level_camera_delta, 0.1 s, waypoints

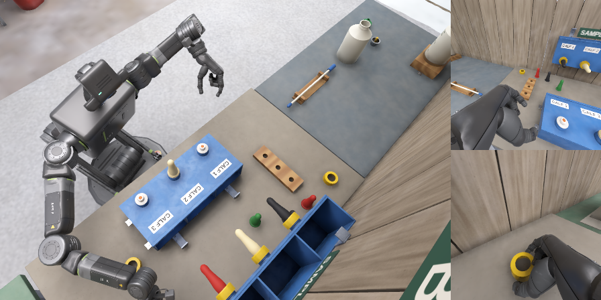R -97 1131 -90, 60 79 -9, -15 0 -99, 42, tips 15 7 124, 16 85 125, 6 44 74, -10 40 66, -22 39 60. L -19 878 684, -11 76 -64, -99 -1 17, 31, tips 15 -15 124, 15 -78 125, 6 -43 74, -10 -40 66, -21 -39 59. Base. Camera 1150, 4 89 45, 100 -4 0

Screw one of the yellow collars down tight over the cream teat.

R500500500499500499493t500505500i500492500m500500500r500500500l501500500 L500500500500500500501t500500500i500500500m499499498r500500499l500500500 B500500500
